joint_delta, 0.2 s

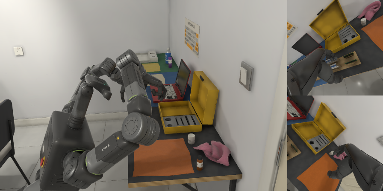R joints 160 27 -75 92 -83 108 -113, 498 -83 247, 0 0 -100, 100 0 0, 60, tips 15 8 124, 24 82 126, 6 85 125, -10 40 66, -21 39 60. L joints 154 52 -77 119 99 -97 62, 470 172 144, 0 0 -100, -99 14 1, 60, tips 15 -8 124, 24 -82 126, 6 -85 125, -10 -40 66, -21 -39 60. Torso joints 39. Base. Camera 140 -999 713, 30 86 -41, 94 -35 -5

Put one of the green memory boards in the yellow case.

R499500500501500500501493t500504500i500498500m500496500r500500500l500500500 L452459468482447572469479t500489500i500512500m500512500r500500500l500500500 B500500500
